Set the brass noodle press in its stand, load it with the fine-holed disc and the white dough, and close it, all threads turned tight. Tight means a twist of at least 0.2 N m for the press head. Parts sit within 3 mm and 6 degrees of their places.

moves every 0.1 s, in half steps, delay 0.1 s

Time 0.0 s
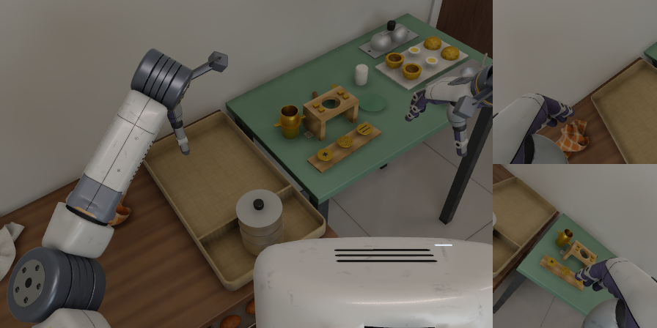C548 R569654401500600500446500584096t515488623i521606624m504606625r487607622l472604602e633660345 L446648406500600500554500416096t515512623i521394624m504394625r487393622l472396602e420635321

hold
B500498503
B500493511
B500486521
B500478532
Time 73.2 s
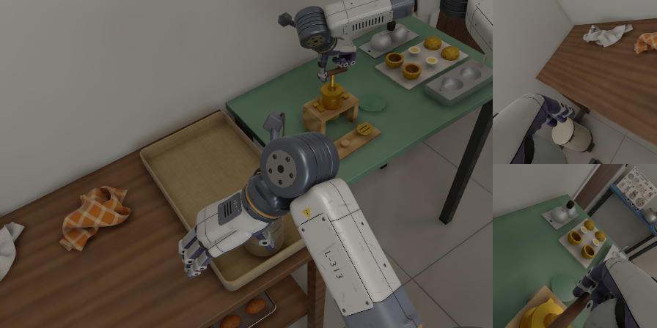C548 R535691498501600501572499570035t516513624i515580625m506544574r490540566l479539560e597626476 L477648340500600500600500508096t515512623i521394624m504394625r487393622l472396602e540635277

R501482499500448500500e537462499
R501484499500438500500t499500500e541448495
R501486499500430500500e547438490
R500486500499412499500e559426482
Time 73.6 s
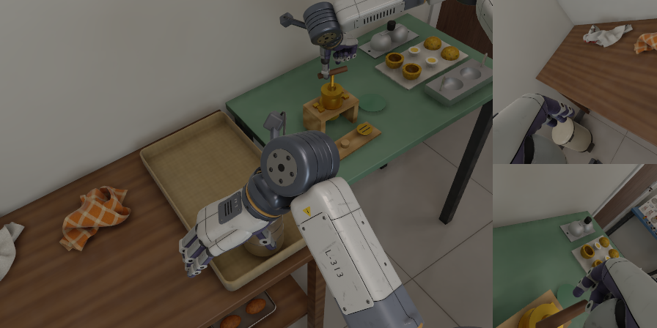C548 R535687498500600501548500587034t516513624i515580625m506544574r490540566l479539560e603618476 L477647341500600500600500508096t515512623i521394624m504394625r487393622l472396602e540635277

R501488501499394499500e574420474
R504492502500386500500e581430473
R504498499500386500500
R503500500500396500500e570478485
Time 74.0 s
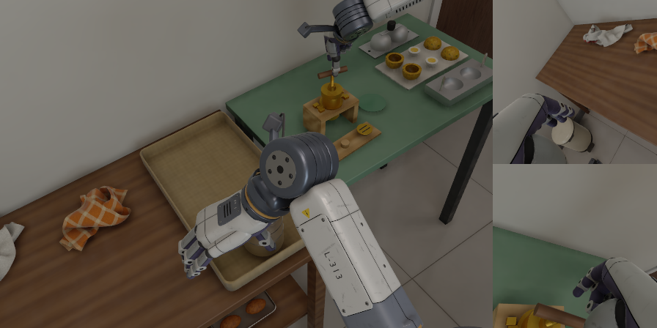C548 R535685498500600500482500598034t515513624i515580625m506544574r490540566l479539560e616603471 L477648340500600500600500508096t515512623i521394624m504394625r487393622l472396602e540635277

R500502500500406500500
R497502500500416500500
R499500501501426501500
R500498503501434501500
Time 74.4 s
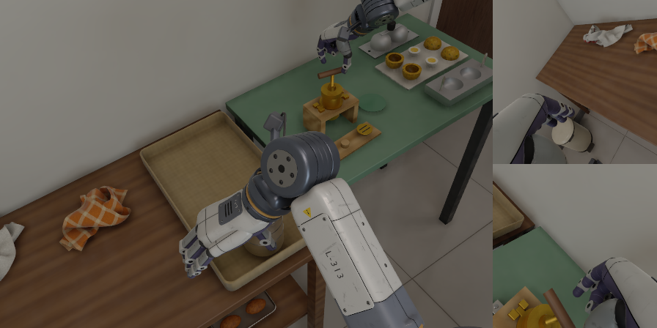C548 R535685497501600500424501565034t515513624i515580625m506544574r490540566l479539560e627600469 L477648340500600500600500508096t515512623i521394624m504394625r487393622l472396602e540635277

R501498501501438501500
R501500501500436500500
R500502500500430500500
R497502500500426500500
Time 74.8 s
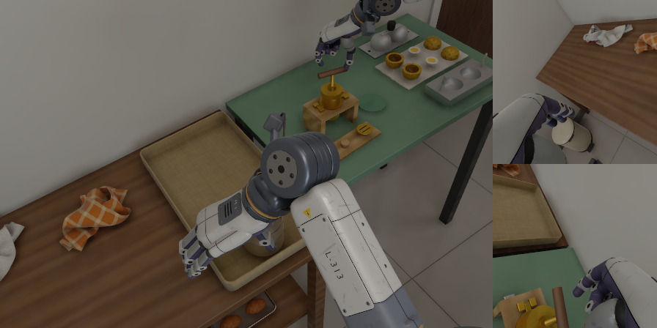C548 R535685498500600500404500527034t515513624i515580625m506544574r490540566l479539560e633609472 L477648340500600500600500508096t515512623i521394624m504394625r487393622l472396602e540635277

R497502500500420500500
R499502499500406500500
R499506499500398500500
R499516499500402500500
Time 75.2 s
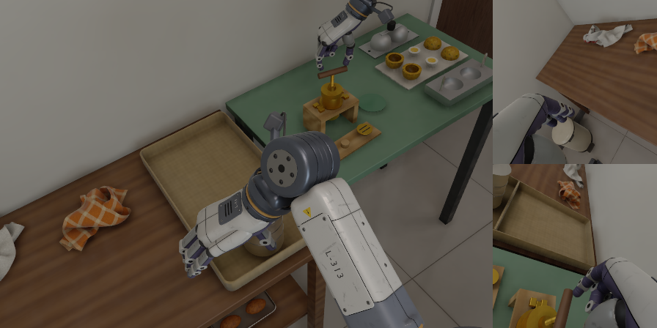C548 R535685498500600500404500471034t515513624i515580625m506544574r490540566l479539560e632625476 L477648340500600500600500508096t515512623i521394624m504394625r487393622l472396602e540635277

R500524500501418499500
R500528500501450499500
R501524501501494499500
R503514500501552499500
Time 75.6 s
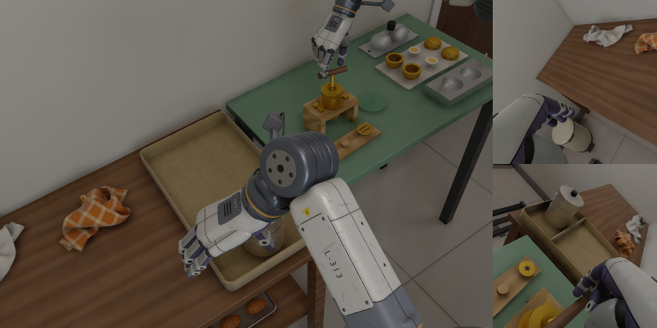C548 R535689498499600499434499425034t515513624i515580625m506544574r490540566l479539560e618633479 L477648340500600500600500508096t515512623i521394624m504394625r487393622l472396602e540635277

R503504500500592500500
R504500499500608500500
R503500500501604501500t501500500
R499498499501590501500
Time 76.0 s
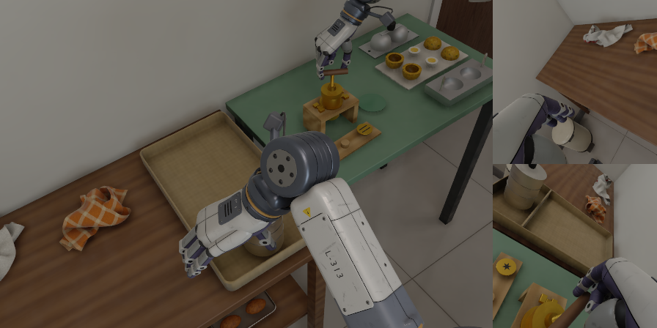C548 R535691498501600500406501466034t514513624i515581625m506544574r490540566l479539560e629627477 L477647340500600500600500508096t515512623i521394624m504394625r487393622l472396602e540635277

R499498499500572503500i500499500e504418478
R500498500500564503500
R500498500501560501500
R499498499501556501500
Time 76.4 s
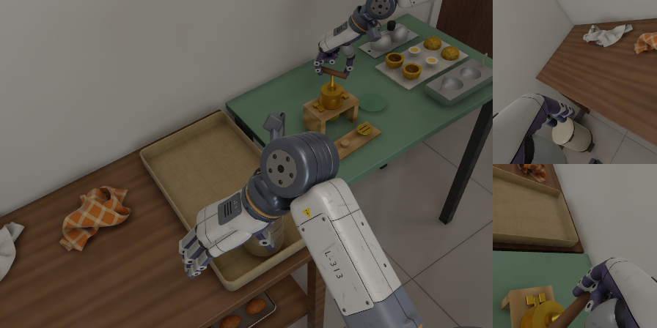C548 R535691498500600500402500520034t514513624i515581625m506544574r490540566l479539560e631611473 L477648340500600500600500508096t515512623i521394624m504394625r487393622l472396602e540635277

R499498499499552501500e437416466
R499500499499550501500
R499500499499550501500
R500502500500556500500
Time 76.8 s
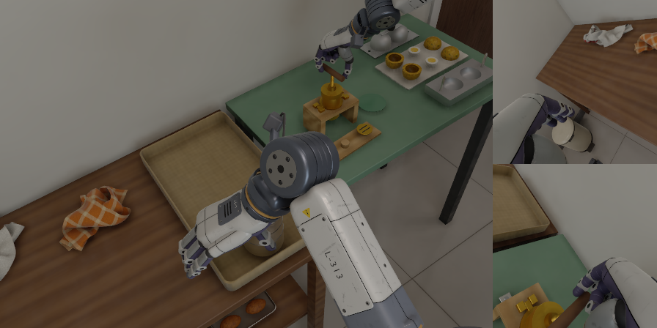C548 R535691498500600500416500554034t514513624i515581625m506544574r490540566l479539560e620594466 L477648340500600500600500508096t515512623i521394624m504394625r487393622l472396602e540635277

R500500500500578500500
R499500501500600500500t502500500
R499500501501612501500e449536519
R499500501500616500500
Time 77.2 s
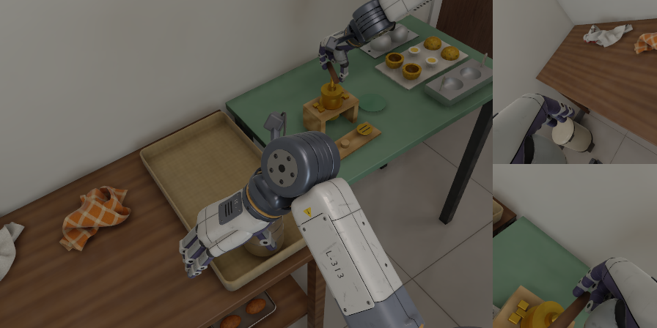C548 R535691498500600500453500588034t514513624i515580625m506544574r490540566l479539560e615596468 L477647340500600500600500508096t515512623i521394624m504394625r487393622l472396602e540635277

R500500500500618500500t502501500e427554520
R500500500500620500500
R501502501500620500500e420560510
R503504500497612500500
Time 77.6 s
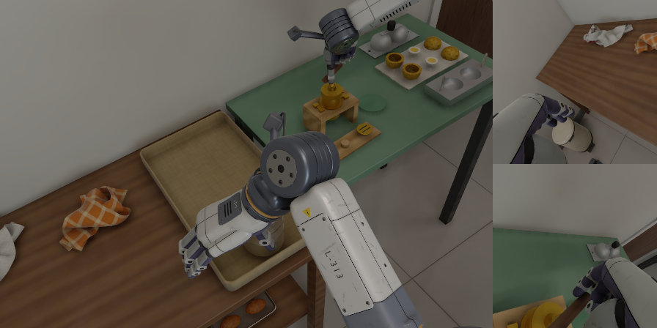C548 R535691498500600501531499595035t515512624i515580625m506544574r490540566l479539560e602606472 L477647340500600500600500508096t515512623i521394624m504394625r487393622l472396602e540635277

R501504499497572500500t501502500
R501502499499532499500
R501500499t501502501
Rt500501501
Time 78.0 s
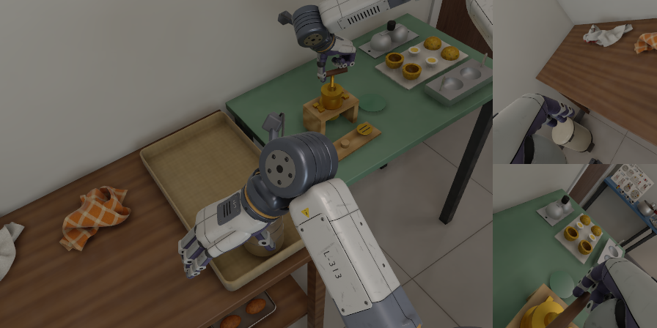C548 R535691498501600500575499566034t516513624i515580625m506544574r490540566l479539560e592613471 L477648340500600500600500508096t515512623i521394624m504394625r487393622l472396602e540635277

hold
hold
R500492500499488501500t499499499
R500484503500470503500e527484503
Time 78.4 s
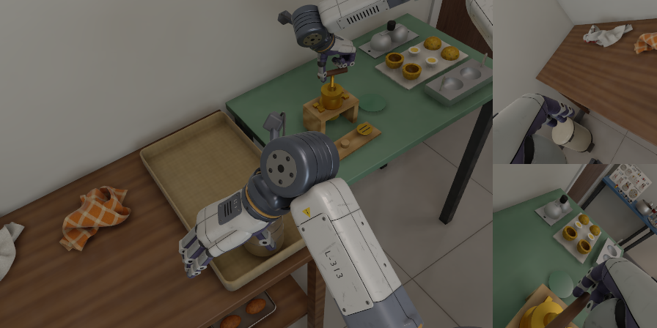C548 R535691498501600500575499566033t516514625i515580625m506544574r490540566l479539560e591613471 L477648340500600500600500508096t515512623i521394624m504394625r487393622l472396602e540635277

R500478503500436503500e548466500
R501476501500404500500e571450495
R501478499500386500500e585444490
R501482499500384500500e589444485
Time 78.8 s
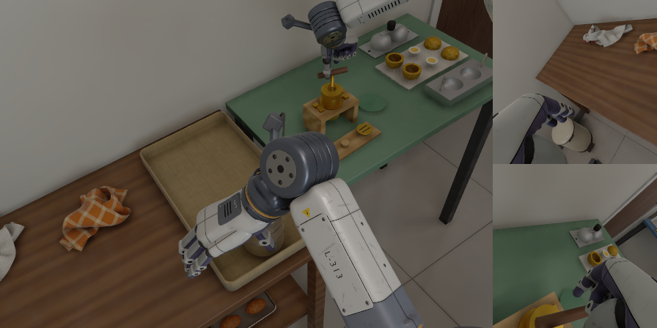C548 R535687498500600500534500594034t515513624i515580625m506544574r490540566l479539560e600607471 L477648340500600500600500508096t515512623i521394624m504394625r487393622l472396602e540636277

R503490500500384500500e586452482
R503498500500386500500e577464481
R500500500500398500500
R500500500500412500500
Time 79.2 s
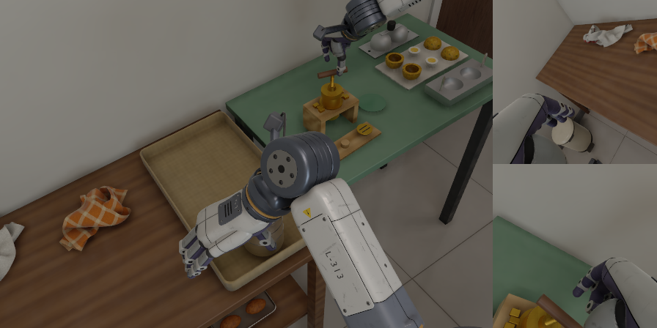C548 R535685498500600499456501590034t515513624i515580625m506544574r490540566l479539560e617597468 L477648340500600500600500508096t515512623i521394624m504394625r487393622l472396602e540635277

R500500500500420500500
R500500503500430500500e527504500
R498498504501436501500
R500500503501440501500
